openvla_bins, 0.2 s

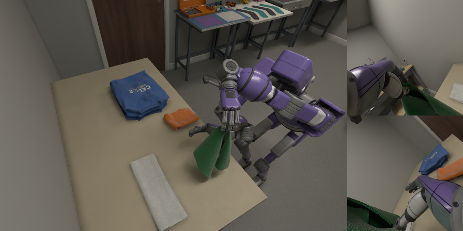R 119 107 889, -76 51 -40, -65 -56 51, 96, tips 15 -9 124, 21 102 126, 4 103 125, -12 104 122. L 185 43 725, -3 96 28, 1 -28 96, 0, tips 15 -42 122, 21 -57 125, 4 -56 124, -12 -53 122. Base. Camera 1697, 2 -69 -73

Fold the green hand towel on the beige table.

133 126 129 128 124 124 254 128 128 128 128 128 128 128 128 128 128 128 128 128 128 128 128 128 128 0 128 128 128 128 128 128 128 128 128 128 128 128 128 128 128
